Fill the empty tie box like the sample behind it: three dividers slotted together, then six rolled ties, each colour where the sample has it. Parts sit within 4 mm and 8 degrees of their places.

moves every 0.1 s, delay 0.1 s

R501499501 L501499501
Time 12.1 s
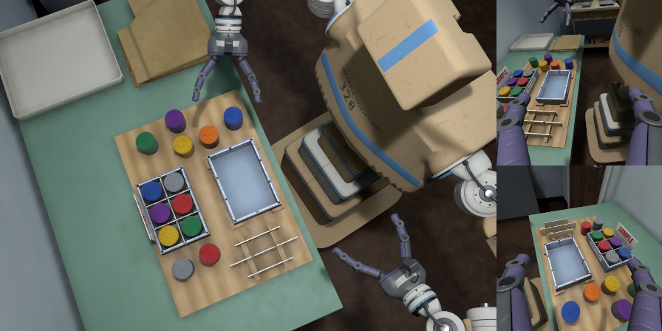C577 R485750352497553415400496501126t500426646i500574647e496727464 L562742269455545577587505549126t500575646i500426647e651727225

R501498501
R501496501
R501494500e499496499 Le500496500
R501492500e499493499 Le501492500
R501490501e499492499 Le501490501
R501488501e499491499 L501500501e501490501
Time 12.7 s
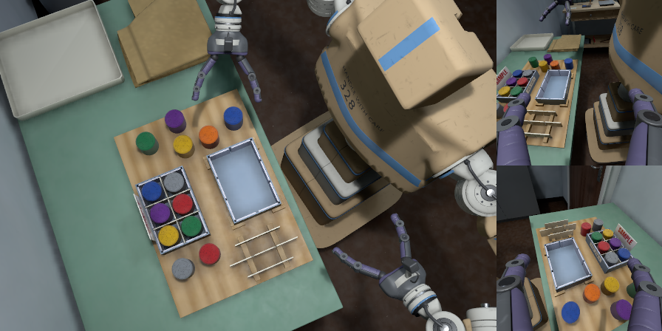C577 R485748352497553415400496501126t500426646i500574647e496724464 L562742269455545577587505548126t500575646i500426647e652724225

R501486501e499488499 Le501488501
R501484501e499486499 Le501486500
R501483501e499485499 Le501485500
R501481500e499483499 Le500484500
R501479500e499482499 Le500483500
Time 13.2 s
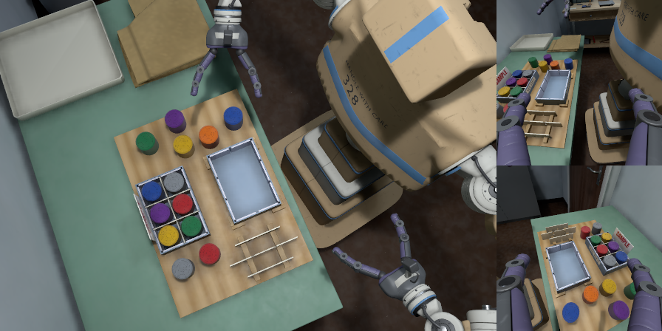C577 R485740352497553415400496501126t500426646i500574647e496716464 L562742269455545577587505548126t500575646i500426647e653717226

R501478501e499482499 Le499483500
R501478501e499482499 Le499484499
R501478501e498483498 Le498484499
R500477501e498482498 Le498484499
R501477501e498483498 Le498485499
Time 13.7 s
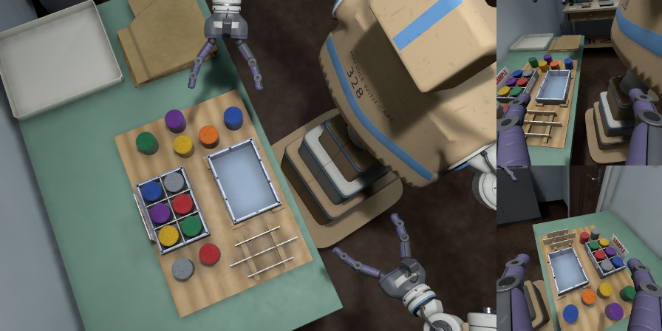C577 R485728352497553415400496501126t500426646i500574647e496706463 L562742269455545577587505548126t500575646i500426647e653708226

R501477500e498483498 Le497485499
R501481500e498484498 Le497486499
R501483501e499484499 Le497487499
R501483501e499485499 Le496488499
R501482501e499485499 Le496488498
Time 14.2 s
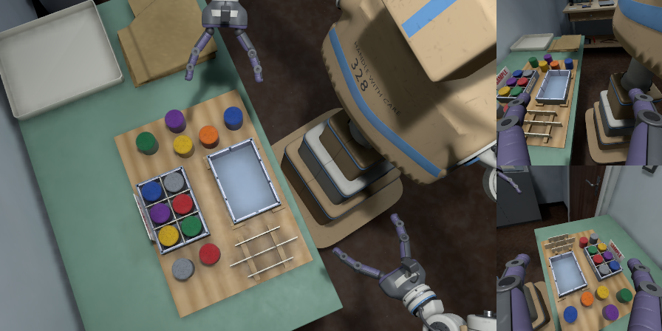C577 R485718352497553415400496501126t500426646i500574647e495697463 L562743269455545577587505549126t500575646i500426647e652700225

R501482501e499485499 Le496488498
R501483501e499486499 Le496489499
R501484501e499487499 Le496490499
R501484501e499487499 Le496490499
R501485501e499487499 Le496490499
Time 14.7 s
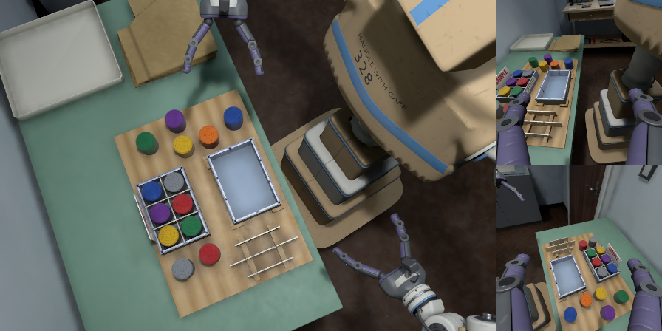C577 R485709352497553415400496501126t500426646i500574647e495690463 L562742269455545577587505548126t500575646i500426647e650694224

R501485501e499487499 Le495490499
R501487501e500486500 L501498501e495490499
R502490501e500488500 Le496491499
R501492501e500493499
R501494501e498497499 L501498500
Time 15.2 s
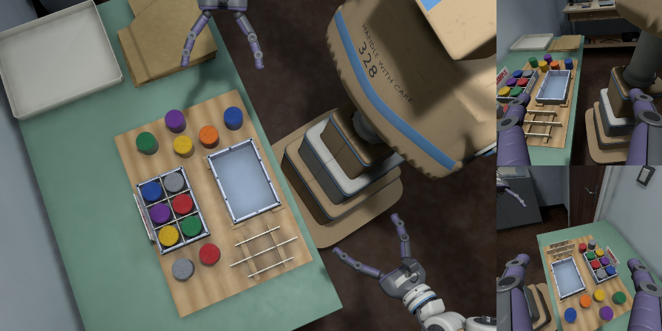C577 R485703352497553415400496501126t500426646i500574647e495683463 L562742269455545577587505548126t500575646i500426647e648689224

hold
hold
hold
L501498501 B499494495
B497483485
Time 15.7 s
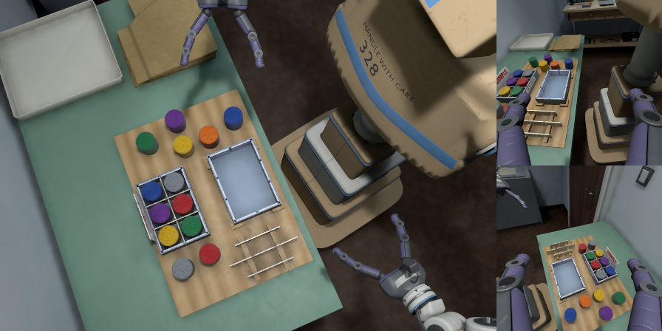C577 R485702352496553416400496502126t500426646i500574647e495683464 L561742269455545577588505548126t500575646i500426647e647689224

B494471474
B492465469
B493467471
B496478481
hold
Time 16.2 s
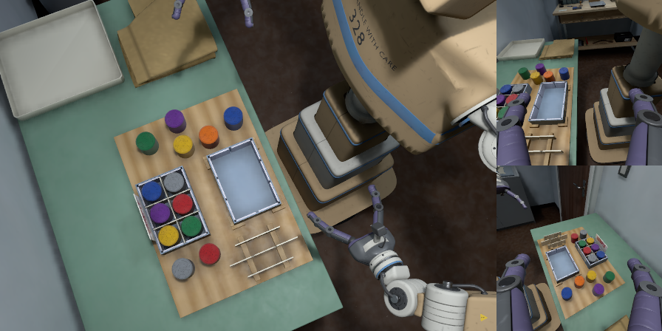C577 R479703380489553416401496511126t500426646i500574647e501682486 L548742290463546581592505540126t500575646i500426647e630689234

hold
hold
hold
hold
hold
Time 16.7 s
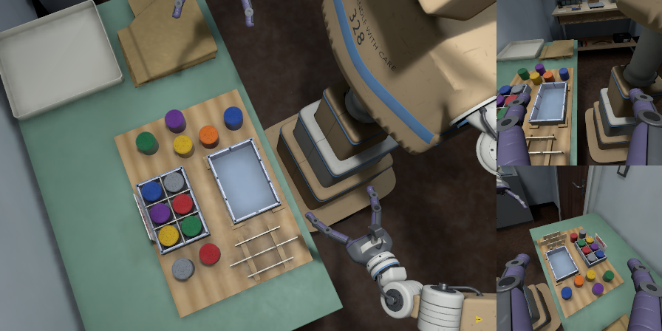C577 R480702377488553416401496511126t500426646i500574647e501682487 L549742287462545581592505540126t500575646i500426647e630689234

hold
hold
hold
hold
L499502500500497499500t500489500i500511500
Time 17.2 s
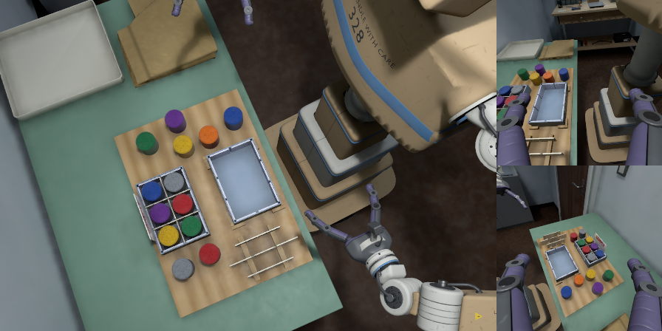C577 R480702377489553416401496511126t500426646i500574647e501683486 L548742287462545581592505540126t500575646i500426647e630689234

L496506498500494499500t500488500i500512500
L492512495499489498500t500489500i500511500
L488516493499485496500t500493500i500510500
L487519492499483496500t500494500i500511500
L486520492498482496500t500495500i500511500
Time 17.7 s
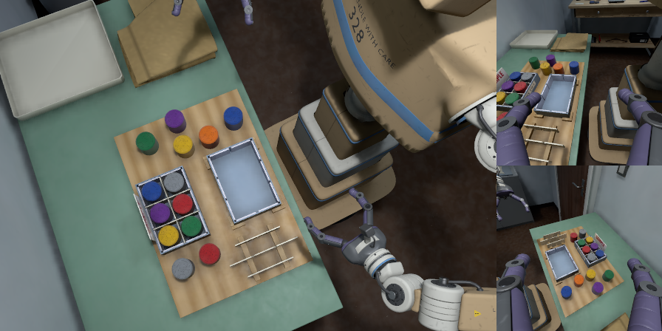C577 R480702377488553416401496511126t500426646i500574647e501683486 L543750284449548571581501558098t500558647i500444647e631690234

L486521493498482496500t500494500i500511500
L486521493499482496500t500493500i500511500
R501499501 L487520492499482496500t500493500i500511500
L487521493498481495500t500492500i500511500
L487521493498481495500t500492500i500512500
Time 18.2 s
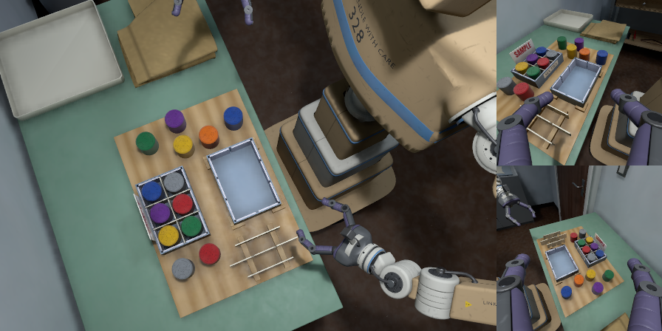C577 R480702377489553416401496511126t500426646i500574647e501683486 L534762279433554550558496581071t500548647i500460647e630694235

L487521493498481496500t500492500i500512500
L487521493498482496500t500492500i500512500
L488521494499482496500t500489500i500513500
L488522494499482496500t500488500i500513500
L488521494498482496500t500488499i500506499
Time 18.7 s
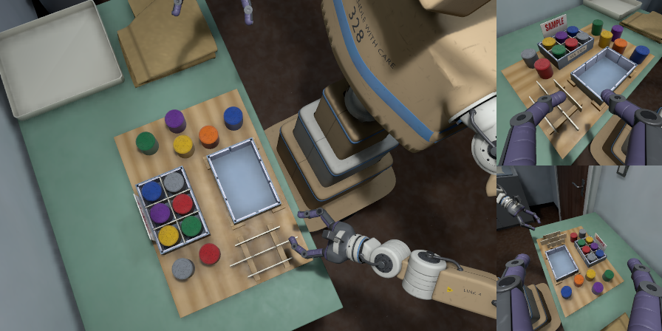C577 R480702377488553416401496511126t500426646i500574647e501683486 L527774274425561525527494596038t500533647i500479647e624704236

L488521494498482496500t500487499i500506499
L487522494498482495500t500487500
L487522494498482495500t500497499i500507498e479524508
L487521494498482496500t500490496i500521492
L488522494499482496500t500496499i500504499
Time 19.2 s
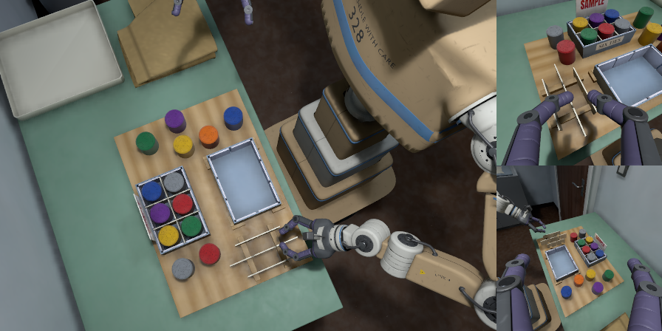C577 R480702377488553416401496511126t500426646i500574647e501683486 L519787270426568498494496600011t500518645i500490644e615717240

L488523494499482496500t500488496i500511495
L488522494498483496500t500503502i500492504
L489520495498484496500t500503503i500490504
L491516496499487497500t500505503e485521518
L495510497499491498500e492515514
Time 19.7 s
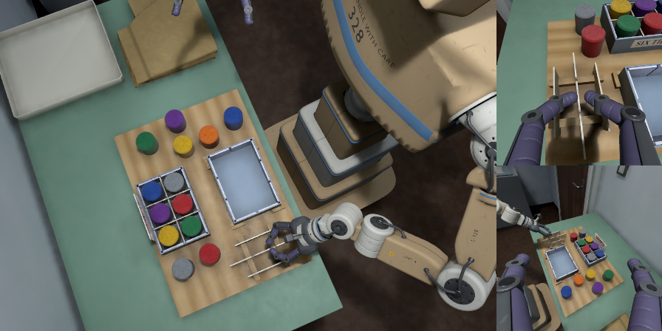C577 R480702377488553416401496511126t500426646i500574647e501683486 L513799266435572476464499593012t500516646i500487646e605730249

L499504499e496508508
hold
L501499500500500500500
hold
hold
hold
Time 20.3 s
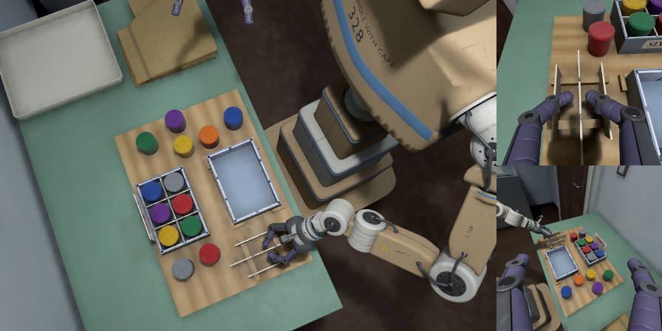C577 R480702377489553416401496511126t500426646i500574647e501683487 L512800266437573473461500592014t500516646i500485647e604732251

hold
L502498501
L503497501
hold
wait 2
L499507499e500506505
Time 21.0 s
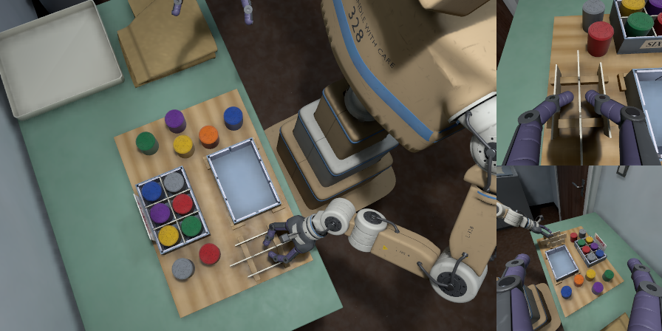C577 R480702377489553416401496511126t500426646i500574647e501682487 L513800266437573473461500592014t500516646i500485647e605732251

L497515498e500511511
L496520498e500514515
L497522498t500495500i500505500e499514516
L498520498
L498513498t500495500i500505500
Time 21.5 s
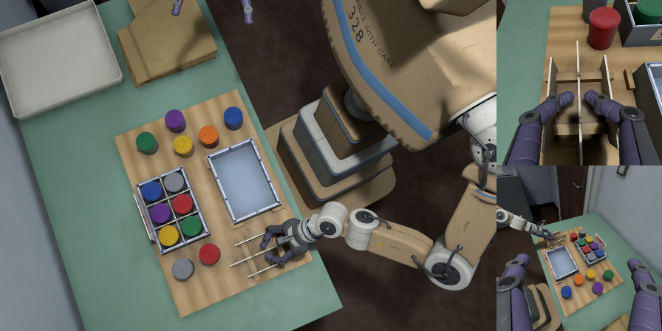C577 R480702377488553416401496511126t500426646i500574647e501683487 L510810265437573473461500592008t500513646i500488647e604738257

L500507500t500495500i500505500
Lt500495500i500505500
Lt500495500i500505500
Lt500495497i500509496
Lt500484491i500525486
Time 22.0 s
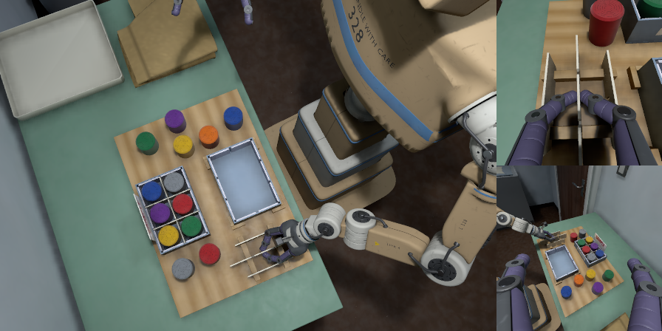C577 R480702377489553416401496511126t500426646i500574647e501683487 L510812265437573473461500592000t500508647i500492647e603739258

Lt500475483i500537472
R502499500500501498500t500505500i500494500 L501497499t500473482i500539470
R502499500498508488500t500512500i500488500 L501490500t500473482
R502498500496515477500t500511500i500489500 L501480500500502500500t500473483i500539471
R502498500495521467500t500510499i500490499 L501467502500505500500e511493491
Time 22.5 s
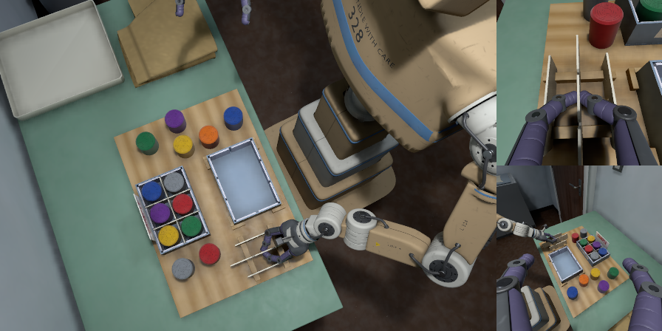C577 R480702377488553416404514522110t500436646i500563647e501682487 L510809265437573474462500592000t500506645i500493646e605738257

R501499500494525460500t500507500i500489500 L500458504500507500500
R501499500494528456500t500506500i500489500 L498466510500512500500
R502499500494528457500t500505500i500488500 L496482517500517500500
R502498500493528456500t500506500i500490500 L494493520500519500500
R502499500493528456500t500507500i500496500 L494497520499520500500
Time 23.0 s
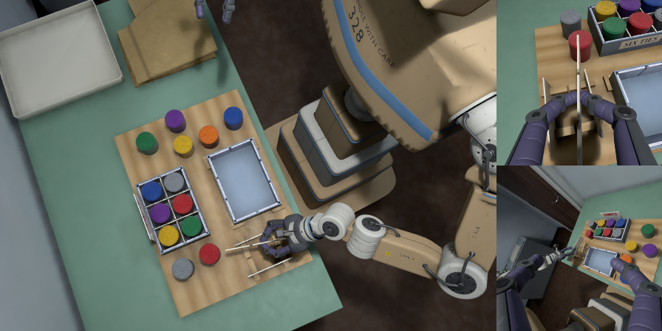C577 R480702377489553416462576553084t500446646i500547647e501683487 L508795272433573489485501599000t500506645i500493646e607733252

R501499500493528456500t500508500i500497500 L495500521500520500500
R501499500494528456500t500499500 L495500520500519500500
R502498500494528456500t500504500i500485499 L495500519500519499500
R502498500493528457500t500502500i500499500 L495499519500519499500
R502499500493527457500t500505500 L495499519500519500500e483494497
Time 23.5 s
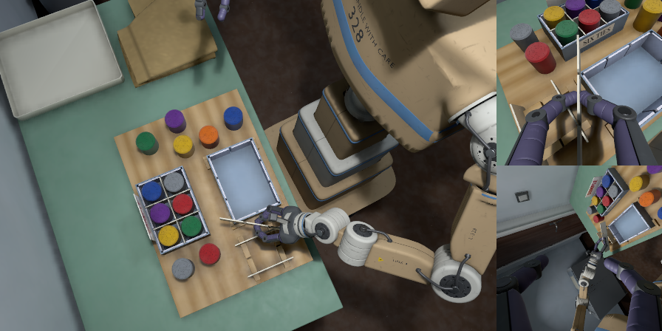C577 R480702377488553416555574539068t500453646i500538646e501683487 L504796283434574513521502598000t500506645i500493646e602732250

R502499500493527456500 L495499519500519500500
R501499500494528456500 L495500518500519500500
R501499500494528456500 L494500519500519499500
R502498500493528457500 L494499519499519499500
R502498501493527457500 L494499519499519500500
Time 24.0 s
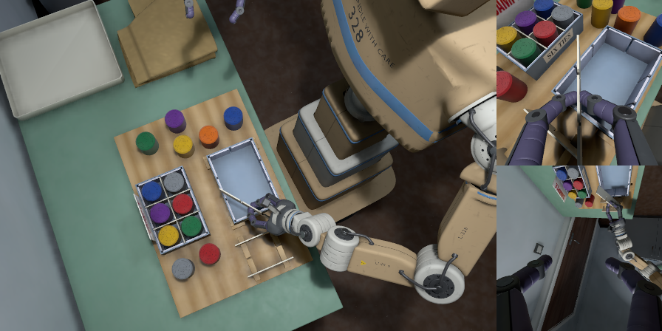C577 R480702377488553416599507491071t500456646i500543647e501683487 L501796294443574535554503584000t500506645i500493646e591729251

R502498501493527456500 L495499520500519500500
R502499500494527457500 L495499519500518499500
R502499499494528456500 L494500520499519499500
R501499500494528456500 L494500520499519500500
R501498500493528456500 L494499520500519500500e465486513
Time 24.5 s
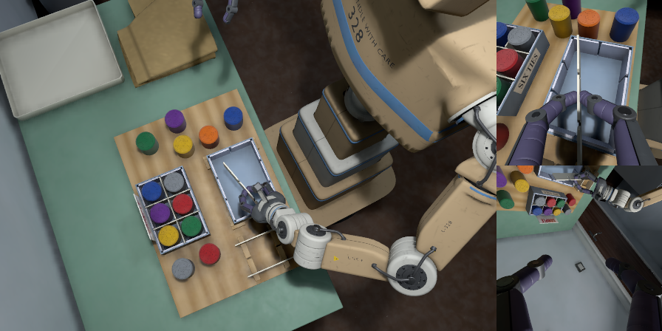C577 R480702377488553416557434450071t500456646i500543647e501683486 L497797305458575552580503560000t500506645i500493646e577726255

R502498500493528457500 L494499520500518500500e464485515
R503499500494524463500 L495499515499513500500
R503499500495519470500 L498499510499509499500
R502498499497511482500 L500498504
hold
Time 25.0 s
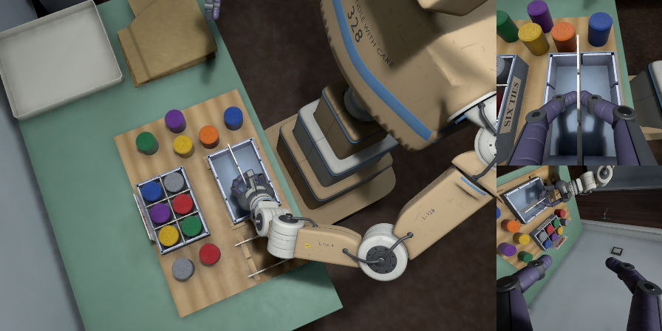C577 R480702378488553416488415448071t500456646i500543647e501683487 L495797313471576559591503541000t500506645i500493646e565721261

hold
hold
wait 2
R503498500
R504497500
hold
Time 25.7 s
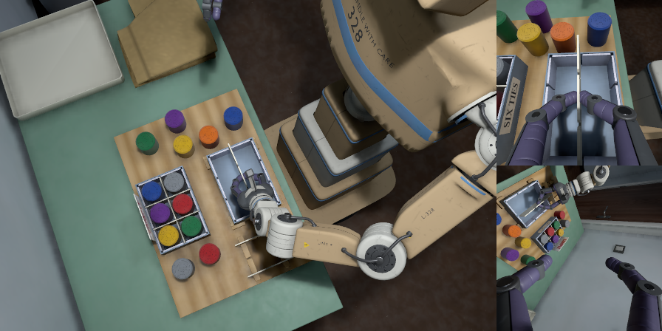C577 R480702377488553416488415448071t500456646i500543647e501682487 L495797313471576559591502541000t500506645i500493646e565721261

hold
hold
L502503501500501501500
L503507502500501502500
L503509501
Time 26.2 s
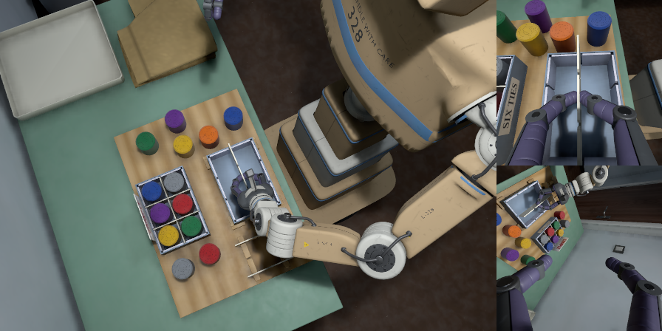C577 R480702377488553416488415448071t500456646i500543647e501682487 L495799313471575559591504541000t500506645i500493646e565722262

L502508500
L501505501
L500504502
L501503501502500501500
L502502498503500502500
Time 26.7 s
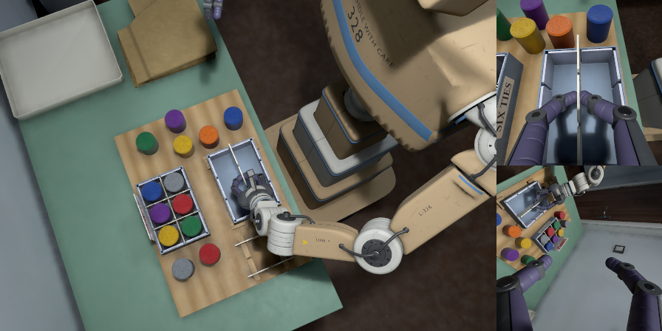C577 R480702377488553416488415448071t500456646i500543647e501682487 L495803314470574560591504541000t500506645i500493646e564724264

L503501498
hold
hold
hold
L501503500501499500500
L501507500
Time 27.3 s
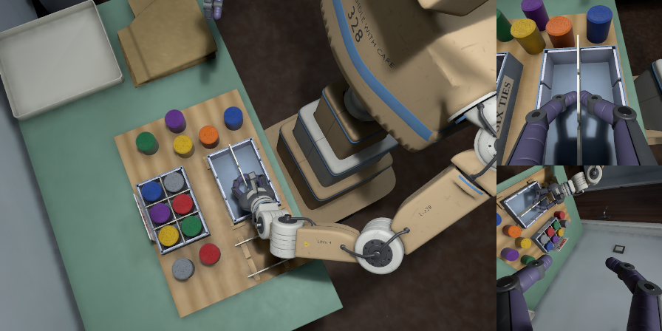C577 R480702377488553416488415448071t500456646i500543647e501682487 L495803313469573561591504541000t500506645i500493646e565725264

L501510501
L501512500
L501513500500500500500
L502512501t500480488i500532479
L502507500t500493497i500512495
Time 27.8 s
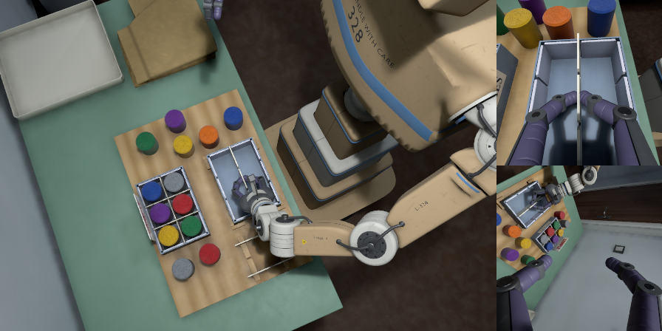C577 R480702377488553416488415448071t500456646i500543647e501682487 L495810313469573562591504541000t500506645i500493646e562727270

L501503501t500501500i500499500
L501501500t500503500i500497500
Lt500504500i500495500
L502499500t500507500i500493500
Lt500507500
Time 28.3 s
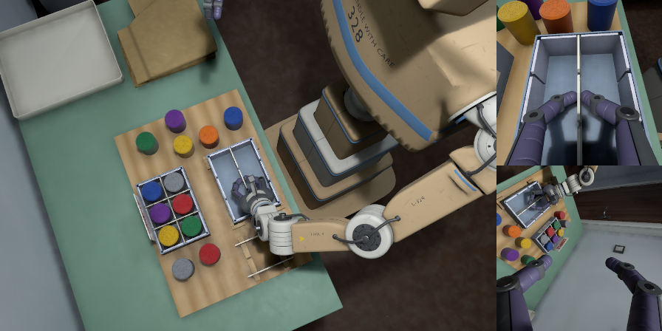C577 R480702377488553416488415448071t500456646i500543647e501682487 L495812314469573561591504541004t500511645i500489646e562727271

Lt500504500
Lt500501501
hold
hold
L502490500
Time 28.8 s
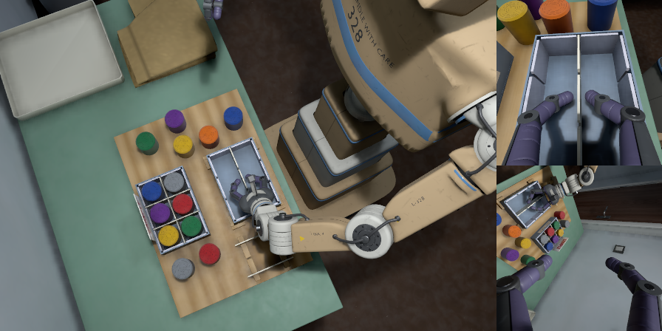C577 R480702377488553416488415448071t500456646i500543647e501682487 L495812314469573561591504541014t500516646i500485646e562727271

L502482499500498500500
L504474496500493500500
L507473493501488500500
L508479488501484500500
L509491486501482500500e529506483
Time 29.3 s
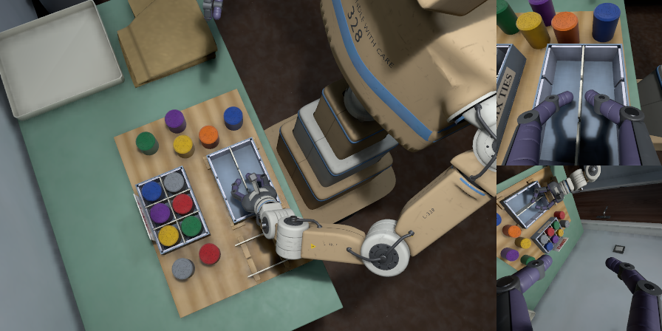C577 R480702377488553416488415448071t500456646i500543647e501682487 L496802311462573557585503553014t500516646i500485646e574728259

L510497486501482500500
L510499486501482500500
L510500486501481500500
L510500486500482500500
L510499486500482500500
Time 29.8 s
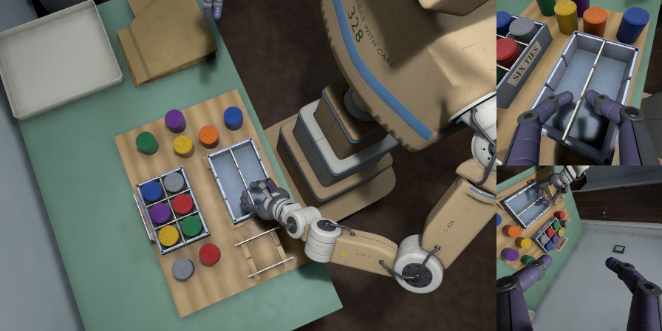C577 R480702377488553416488415448071t500456646i500543647e501682487 L500801303445573541562502579014t500516646i500484646e589732255

L509499486501482500500
L509500487501481500500
L509500487500481500500
L509500487500482500500
L509499487500482500500e513505503
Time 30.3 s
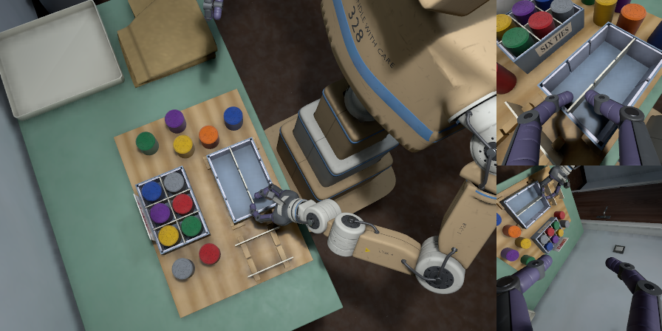C577 R480702377488553416488415448071t500456646i500543647e501682487 L504801296435573521532501595014t500516646i500484646e600736255

L509499487500481500500e511505504
L508499487500481500500
L509500487500481500500
L508500487500482500500
L508500486500482500500
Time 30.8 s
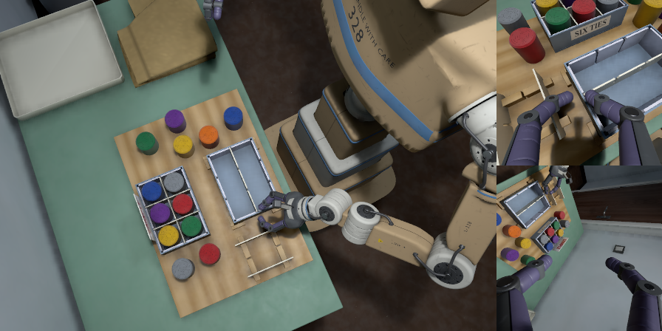C577 R480702377488553416488415448071t500456646i500543647e501682487 L509802288432574498498500600014t500516646i500484646e606739259

L509499486500481500500
L509499486500482500500
L508500487500483500500e498505507
L506500490500487500500e495503504
L505499492500491500500
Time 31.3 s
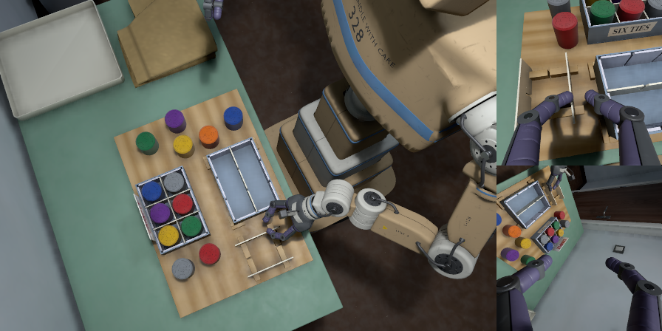C577 R480702377488553416488415448071t500456646i500543647e501683487 L513802280437574478466499594014t500516646i500484646e607742262

L503499496500495500500
hold
hold
hold
L499505499
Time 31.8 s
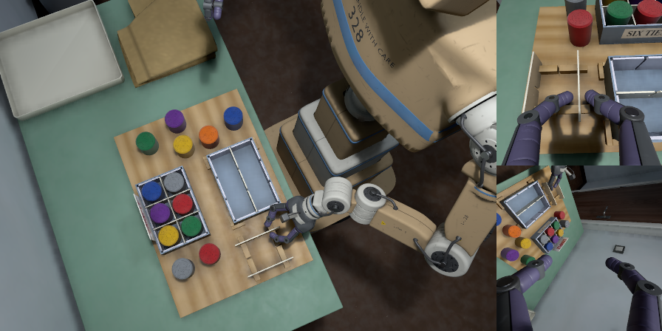C577 R480702377488553416488415448071t500456646i500543647e501683487 L514802279438574474460499592014t500516646i500484646e607743263

L497511498
L496516497
L496518497t500494500i500504501
L497516498
L499512498t500494500i500505500
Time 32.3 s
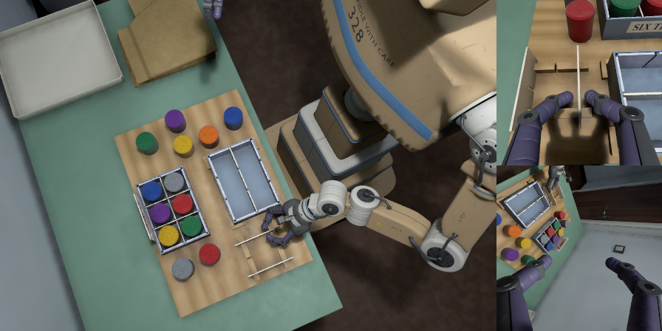C577 R480702377488553416488415448071t500456646i500543647e501683487 L511810277438574474460500592010t500513646i500486647e605745267

L500506499t500494500i500506500
Lt500495500i500506500
Li500506500
L502499500499500500500t500494497i500510495
Lt500483490i500526485
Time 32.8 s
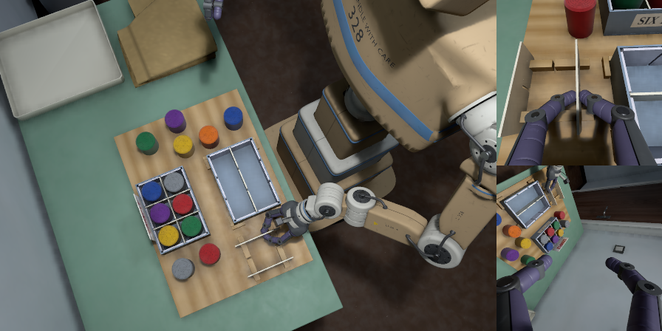C577 R480702377488553416488415448071t500456646i500543647e501683487 L511813277438574474461500592000t500507647i500491648e605745267

Lt500473482i500538472
Lt500471480i500540469
hold
L501494500t500472482i500540470
L501487500
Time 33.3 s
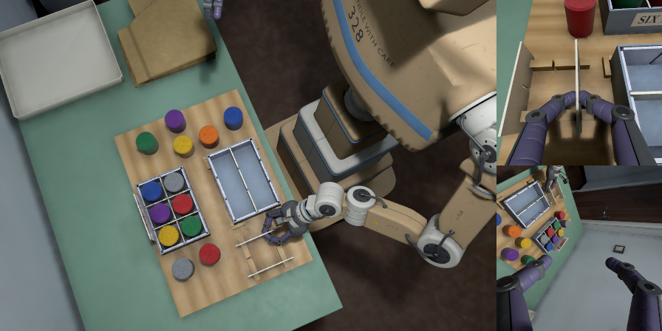C577 R480702377488553416488415448071t500456646i500543647e501683487 L511813277438574473461500592000t500505645i500492646e605745267

L501475500e501494489
L500461501e500491486
L497462512e492495494
L493475531499500501500e476501506
L489488545e459504517
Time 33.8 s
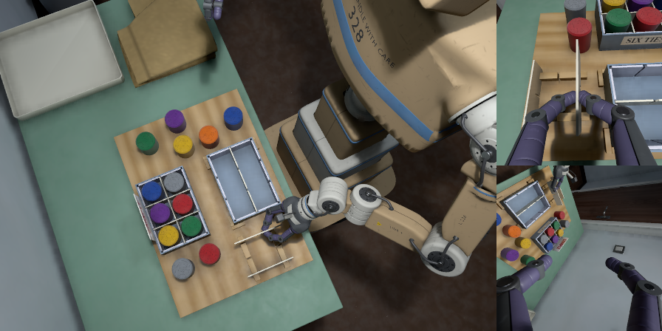C577 R481702377488553416488415448071t500456646i500543647e501683487 L510798281438574473461500592000t500505645i500492646e601743264

L488496550498499501500e451503525
L487500550e451502533
L487501550499499501500
L488502550499498502500
L489501549
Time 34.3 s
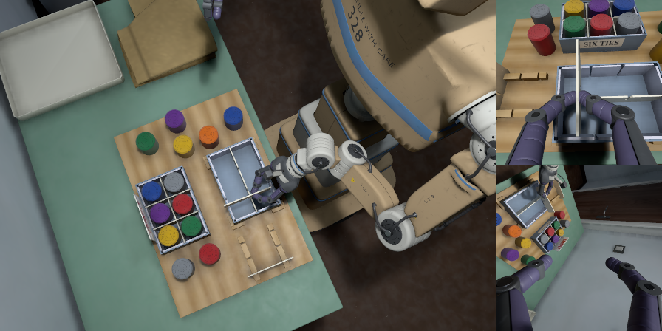C577 R480702378488553416488415448071t500456646i500543647e501683487 L502797308437572471460502591000t500505645i500492646e577744282

L491500542499499501500
L495500529499500500500e488498528
L497499515
L500499505
hold
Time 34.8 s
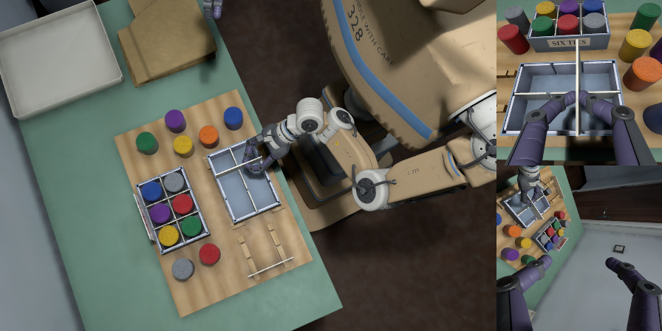C577 R480702378488553416488415448071t500456646i500543647e501683486 L497798324436571469459503591000t500505645i500492646e571744295

hold
hold
L501502501498500500500
L500506502497500500500
L500508501498500500500
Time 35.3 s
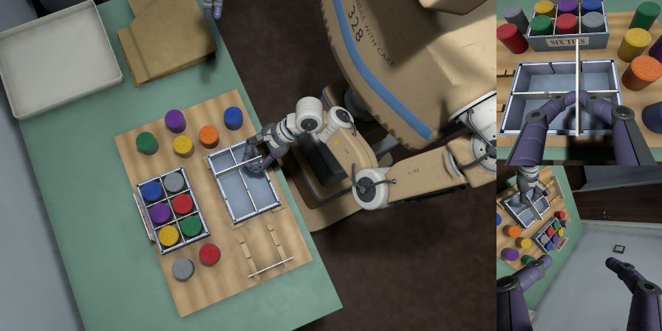C577 R480702378488553416488415448071t500456646i500543647e501683486 L497799325437570468459505591000t500505645i500492646e571744297

L501508500
L504506500
L504503501
L502502500501500498500
L499501499502500496500
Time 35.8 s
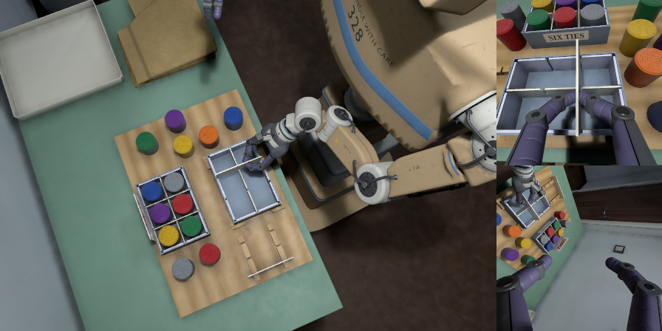C577 R480702378488553416488415448071t500456646i500543647e501683486 L498803325437570467459506591000t500505645i500492646e573745299

hold
L501498499501500499500
hold
hold
L501503499
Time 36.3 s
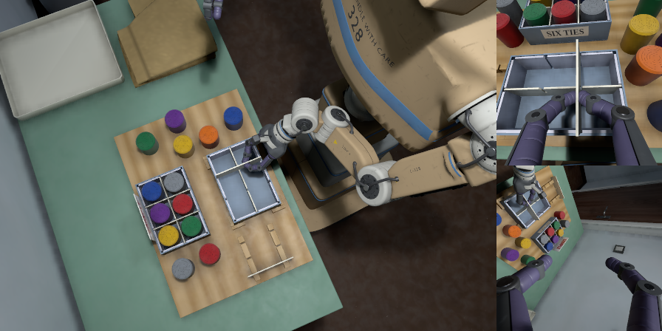C577 R480702378488553416488415448071t500456646i500543647e501683486 L497803325440573468459505591000t500505645i500492646e574746299

L501507499500500499500
L501510500
L502512500
L501512499
L501512499t500479488i500533479
